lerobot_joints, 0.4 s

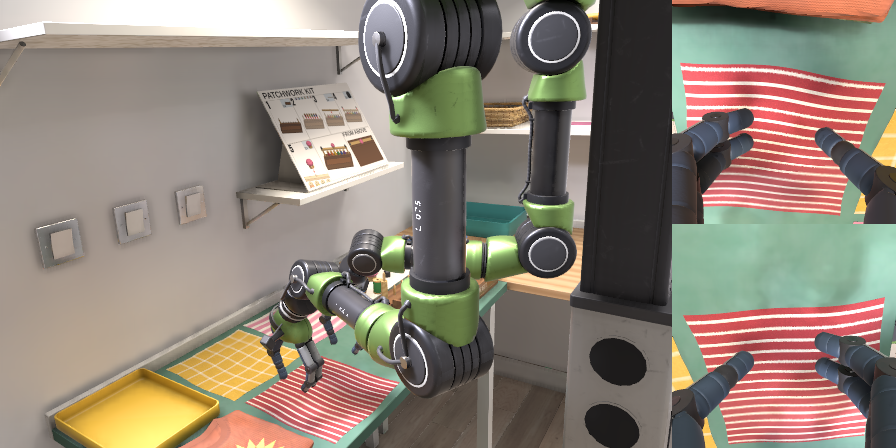R joints -25 -7 101 -19 -58 -150, 454 -79 80, 0 0 -100, -100 0 0, 50, tips 0 -34 146, 12 33 147, -12 33 147. L joints -23 -8 102 -17 -57 -152, 455 92 81, 0 0 -100, 100 0 0, 50, tips 0 34 146, 12 -33 146, -12 -33 147. Torso joints 735. Base. Camera -213 786 670, 59 -76 -28, -80 -60 -6
{"right_j1.pos": -25.1, "right_j2.pos": -7.2, "right_j3.pos": 100.8, "right_j4.pos": -18.7, "right_j5.pos": -58.0, "right_j6.pos": -150.1, "right_grip.pos": 40, "right_thumb_x.pos": 0.0, "right_thumb_y.pos": -33.9, "right_thumb_z.pos": 146.0, "right_index_x.pos": 11.5, "right_index_y.pos": 33.2, "right_index_z.pos": 146.8, "right_middle_x.pos": -11.5, "right_middle_y.pos": 33.2, "right_middle_z.pos": 146.7, "left_j1.pos": -23.0, "left_j2.pos": -8.1, "left_j3.pos": 101.8, "left_j4.pos": -17.3, "left_j5.pos": -57.2, "left_j6.pos": -152.2, "left_grip.pos": 40, "left_thumb_x.pos": 0.0, "left_thumb_y.pos": 34.5, "left_thumb_z.pos": 145.7, "left_index_x.pos": 11.5, "left_index_y.pos": -32.9, "left_index_z.pos": 146.5, "left_middle_x.pos": -11.5, "left_middle_y.pos": -32.7, "left_middle_z.pos": 147.0, "t1.pos": 735.0, "forward.pos": 0.0, "left.pos": 0.0, "turn_left.pos": 0.0}

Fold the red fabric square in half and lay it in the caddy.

{"right_j1.pos": -25.5, "right_j2.pos": -5.4, "right_j3.pos": 97.6, "right_j4.pos": -19.1, "right_j5.pos": -56.5, "right_j6.pos": -149.2, "right_grip.pos": 40, "right_thumb_x.pos": 0.0, "right_thumb_y.pos": -34.0, "right_thumb_z.pos": 145.9, "right_index_x.pos": 11.5, "right_index_y.pos": 33.3, "right_index_z.pos": 146.8, "right_middle_x.pos": -11.5, "right_middle_y.pos": 33.4, "right_middle_z.pos": 146.6, "left_j1.pos": -21.4, "left_j2.pos": -7.2, "left_j3.pos": 99.6, "left_j4.pos": -16.7, "left_j5.pos": -55.3, "left_j6.pos": -153.6, "left_grip.pos": 40, "left_thumb_x.pos": 0.0, "left_thumb_y.pos": 34.5, "left_thumb_z.pos": 145.6, "left_index_x.pos": 11.5, "left_index_y.pos": -32.7, "left_index_z.pos": 146.4, "left_middle_x.pos": -11.5, "left_middle_y.pos": -32.8, "left_middle_z.pos": 146.9, "t1.pos": 735.0, "forward.pos": 0.0, "left.pos": -0.1, "turn_left.pos": 0.0}
